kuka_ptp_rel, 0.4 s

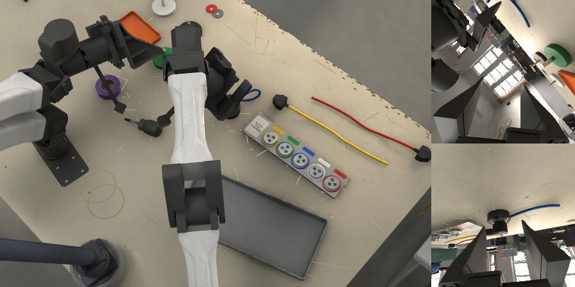R joints 58 61 35 63 122 52, 412 142 39, 61 -2 -79, 2 100 -1, 72. L joints -18 -51 174 -27 67 35, 343 298 127, 99 -9 -10, 1 80 -60, 75. Camera 64 -371 1068, 24 38 -89, 80 -60 -4

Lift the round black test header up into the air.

R: PTP_REL {A1 -1.05, A2 0.91, A3 2.40, A4 -4.00, A5 -0.26, A6 -0.75}
